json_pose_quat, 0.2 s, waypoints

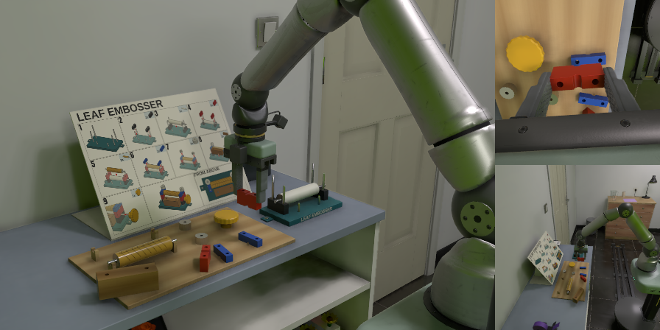R 573 -6 116, 0 0 -100, -100 -8 0, 57. Base. Camera -312 778 576, 71 -63 -32, -66 -75 0
{"arm": {"position": [0.573, -0.006, 0.116], "rotation": [0.001, -0.736, 0.677, -0.001], "gripper": 0.057}, "base": [0.000, 0.000, 0.000]}

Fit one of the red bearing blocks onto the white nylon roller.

{"arm": {"position": [0.614, -0.103, 0.158], "rotation": [0.001, -0.717, 0.698, 0.001], "gripper": 0.047}}
